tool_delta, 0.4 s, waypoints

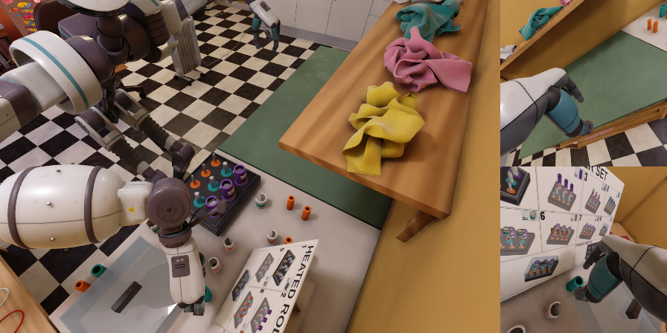R -140 628 128, 0 100 0, 10 0 -100, 32, tips 21 22 153, 21 94 155, 8 54 93. L 52 482 1037, 0 100 1, -87 0 50, 34, tips 21 -21 153, 21 -95 155, 9 -54 93. Base. Camera 722, -3 78 62, 100 3 0

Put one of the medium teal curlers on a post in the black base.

R498499509499500500498t500502500i500498500m500500500 L500500500500500500499t500500500i500499500m500500500 B500500500
